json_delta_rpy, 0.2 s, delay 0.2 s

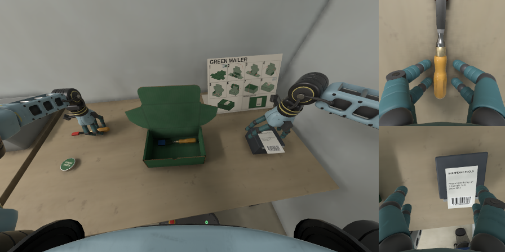R 426 -311 142, 7 0 -100, 0 -100 0, 112, tips 19 -66 131, 19 66 131, -19 66 131, -19 -66 131. L 532 487 16, 0 -1 -100, 99 16 0, 35, tips 19 26 131, 19 -25 131, -19 -25 131, -19 26 131. Base. Head 0 52. Camera 129 0 564, 61 0 -79, 0 -100 0

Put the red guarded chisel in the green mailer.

{"left": {"grip": 0.24, "thumb": {"thumb_x": 0.0, "thumb_y": -5.5, "thumb_z": -0.1}, "index": {"index_x": 0.0, "index_y": 4.1, "index_z": -0.4}, "middle": {"middle_x": 0.0, "middle_y": 5.2, "middle_z": -0.2}, "ring": {"ring_x": 0.0, "ring_y": -5.2, "ring_z": -0.2}}}
